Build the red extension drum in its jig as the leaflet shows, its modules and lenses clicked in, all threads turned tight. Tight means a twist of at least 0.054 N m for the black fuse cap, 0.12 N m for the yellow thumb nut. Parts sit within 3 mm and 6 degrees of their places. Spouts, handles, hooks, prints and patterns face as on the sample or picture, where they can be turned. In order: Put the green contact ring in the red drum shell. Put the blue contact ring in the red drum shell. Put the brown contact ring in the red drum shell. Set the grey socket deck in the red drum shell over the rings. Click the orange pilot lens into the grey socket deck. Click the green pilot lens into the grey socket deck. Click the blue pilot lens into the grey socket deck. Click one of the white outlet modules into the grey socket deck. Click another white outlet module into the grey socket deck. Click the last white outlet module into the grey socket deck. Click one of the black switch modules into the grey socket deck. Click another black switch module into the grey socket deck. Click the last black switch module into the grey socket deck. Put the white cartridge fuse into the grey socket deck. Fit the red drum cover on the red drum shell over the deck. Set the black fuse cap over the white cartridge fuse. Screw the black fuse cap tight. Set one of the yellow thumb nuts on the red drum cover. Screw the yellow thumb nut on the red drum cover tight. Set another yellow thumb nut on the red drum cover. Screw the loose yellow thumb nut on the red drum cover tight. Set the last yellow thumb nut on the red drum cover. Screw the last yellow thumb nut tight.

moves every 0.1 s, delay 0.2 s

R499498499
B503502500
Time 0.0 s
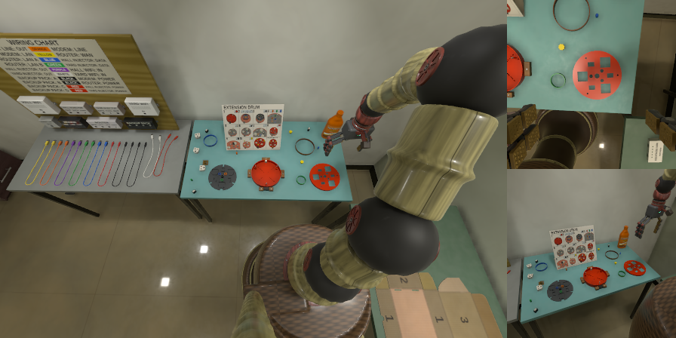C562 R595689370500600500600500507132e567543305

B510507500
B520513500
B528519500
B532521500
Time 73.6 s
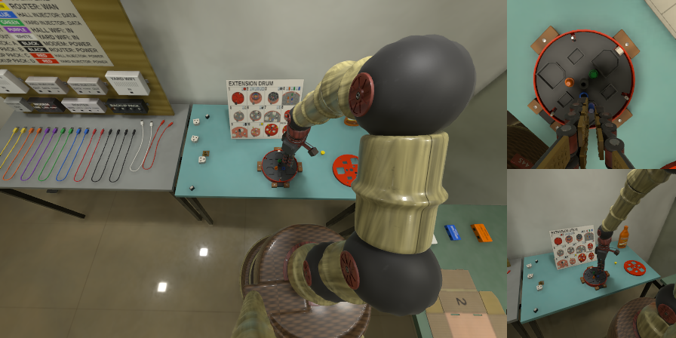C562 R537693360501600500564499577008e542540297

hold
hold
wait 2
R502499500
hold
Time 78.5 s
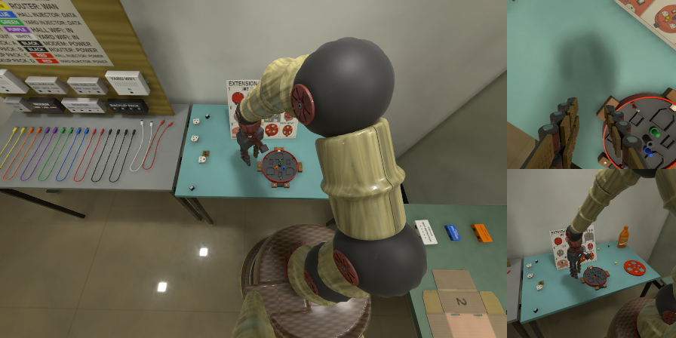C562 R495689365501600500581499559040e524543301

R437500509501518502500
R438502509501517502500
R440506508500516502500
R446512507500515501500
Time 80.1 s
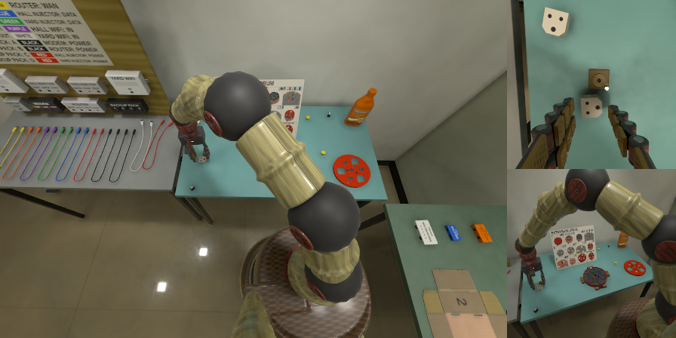C562 R442700374500600500600500505046e494563313

R501511500
R501510499
R501506499501500500472
hold
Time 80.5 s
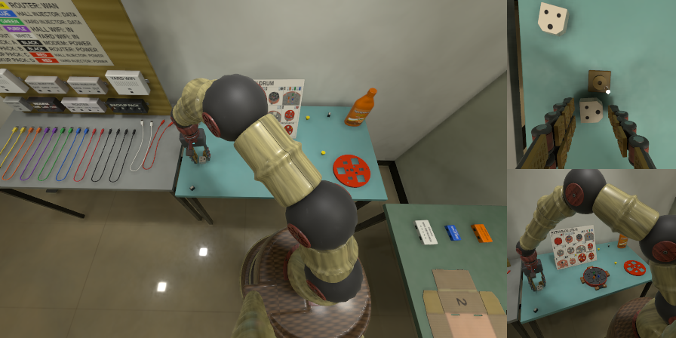C562 R442705374500600499600500506046e493565315

hold
hold
hold
hold
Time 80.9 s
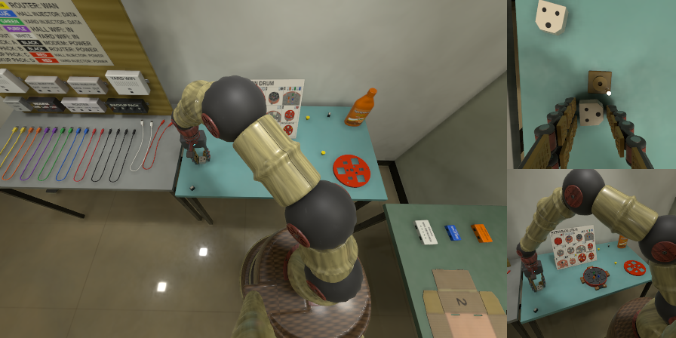C562 R442706374500600500600500506038e493566315

hold
hold
hold
hold
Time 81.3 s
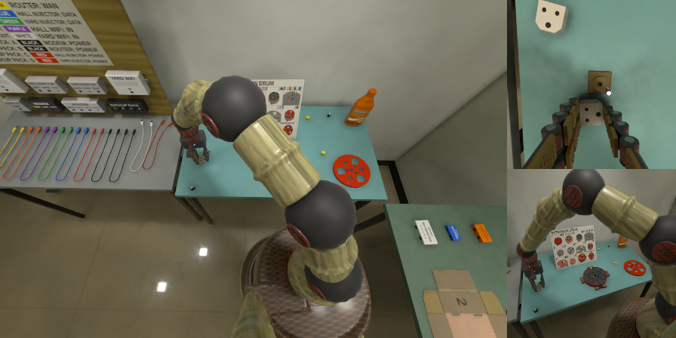C562 R442706374500600500600500506031e493566315

hold
R501495499
R501492499
R502484499
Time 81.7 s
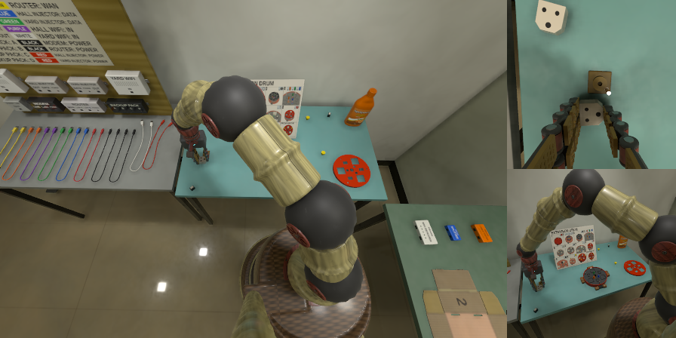C562 R442706374500600500600500506031e493566315

R504476499500499500500
R513469498500496500500
R525468496500492500500
R541472493500487500500
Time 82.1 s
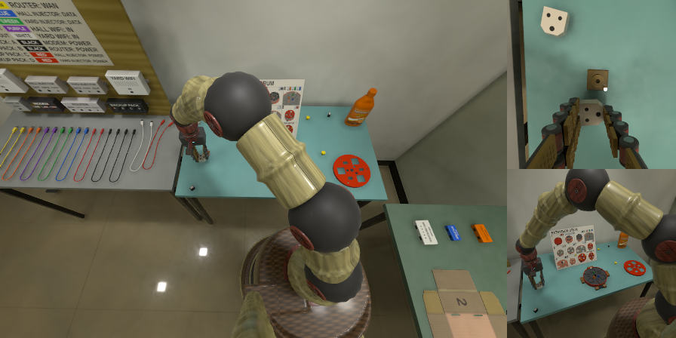C562 R443699374500600500600500507031e495563313

R553478492499483499500
R562486490499479499500
R565492489499476499500
R567497488500474499500
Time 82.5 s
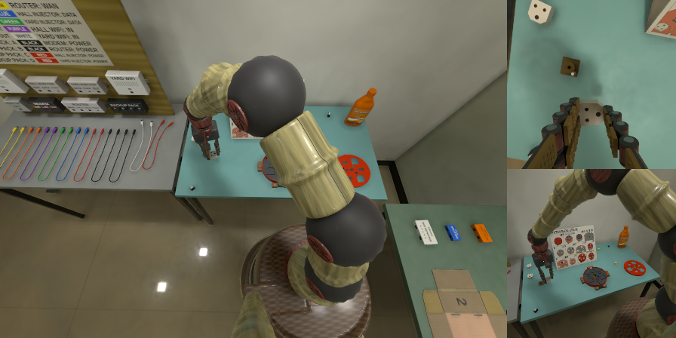C562 R460690371500600500596500526031e505553308

R567498489500473499500
R567499489500471499500
R567498489500470499500
R568499488500470498500
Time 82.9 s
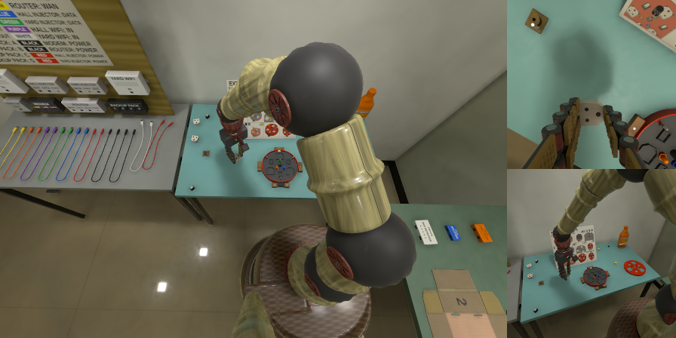C562 R486689366499600500581501559031e519545302

R567499489500471498500
R567500490500472498500
R565501490500472499500
R561504490500474499500
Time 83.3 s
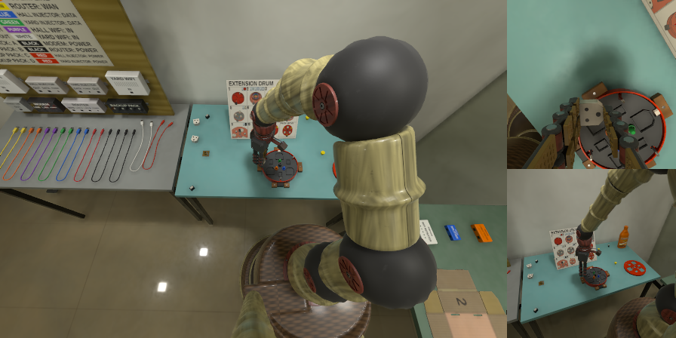C562 R512689362499600500550500587031e531541297

R554506491500477498500
R542508493500480498500
R530508495500483498500
R518508497500489499500
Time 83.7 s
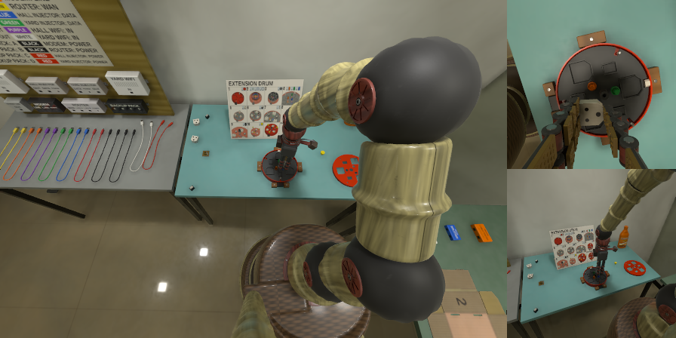C562 R535691358499600500517500598031e540539294

R509506498500493499500
hold
hold
hold
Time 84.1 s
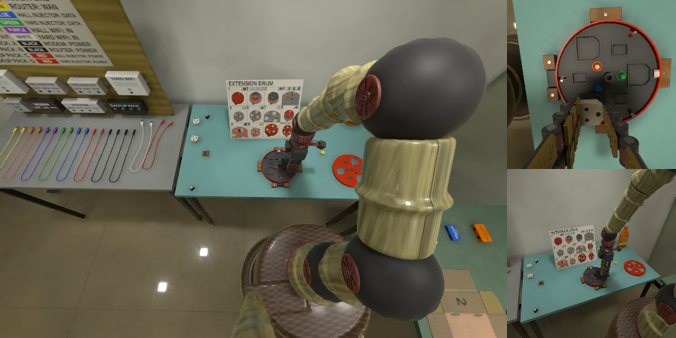C562 R541694356500600500503500600031e543540295

R501500499
R501502499
R502506499
R501509499500500501500
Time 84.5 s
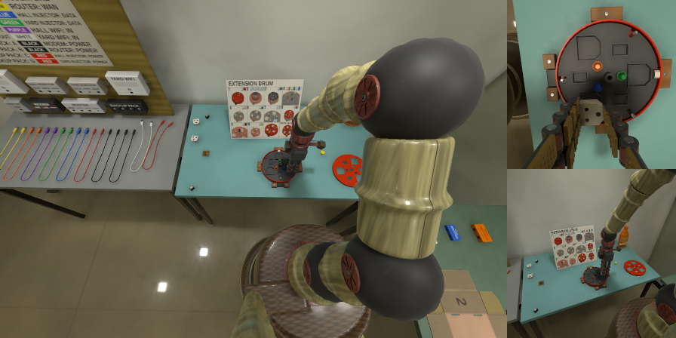C562 R541695356501600500502500600031e543541296

R501510499
R501509499
R501506499
R500505499
